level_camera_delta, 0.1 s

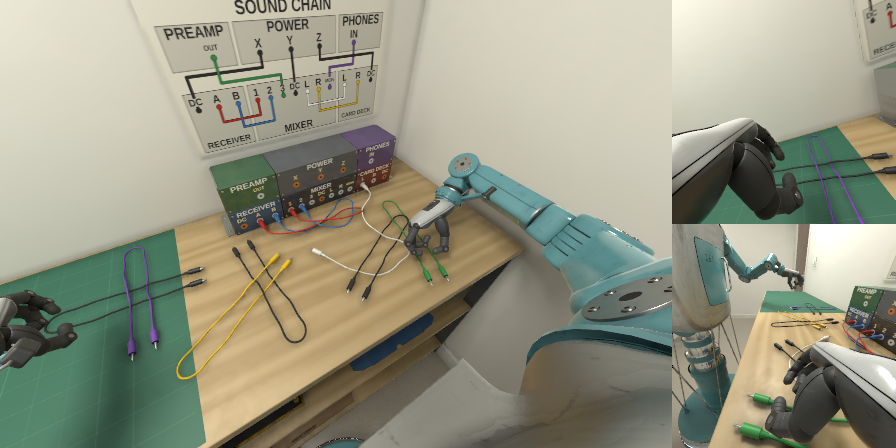R 218 473 363, 5 79 -62, -100 0 -9, 12, tips 17 28 106, 17 66 108, 6 43 74. L -436 393 175, 4 88 47, 74 29 -61, 12, tips 17 -28 107, 17 -66 108, 6 -44 74. Base. Head -31 45. Camera 512, 0 71 71, 100 0 0

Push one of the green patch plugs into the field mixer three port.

R500502490501499500501t500500501i500500500m500500500 L500500500500500500499t499500500i500500500m500500500 B500500500 E501500
